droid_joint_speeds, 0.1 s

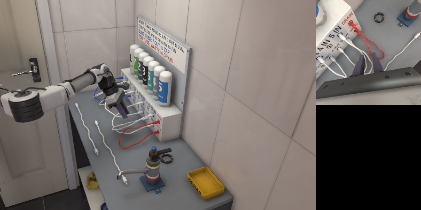R joints 70 100 -90 110 72 -80 78, 780 -179 159, 39 -27 -88, -58 -82 -1, 23. Torso joints 647. Base. Camera 421 -1169 856, 40 75 -52, 90 -44 5

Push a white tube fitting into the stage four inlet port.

[0.25, 0.06, -0.01, 0.53, -0.01, -0.52, 1.23, 0.79, 0.008, 0.000, 0.000, 0.00]
